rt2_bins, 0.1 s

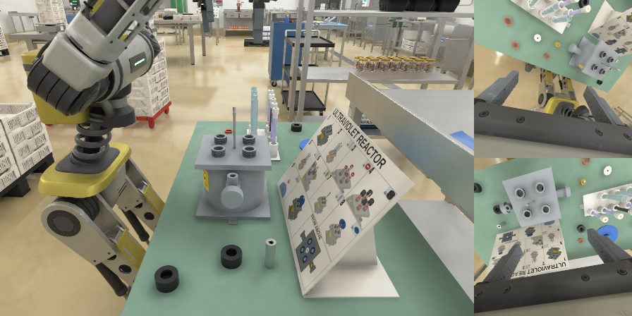R 398 62 447, 0 0 -100, 0 100 0, 110. L 238 406 451, 12 -32 -94, 24 -91 34, 110. Base. Camera 370 -763 523, -2 89 -45, 100 3 1

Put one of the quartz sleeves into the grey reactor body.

0 128 128 128 128 128 128 0 131 129 118 119 129 128 0 128 128 128
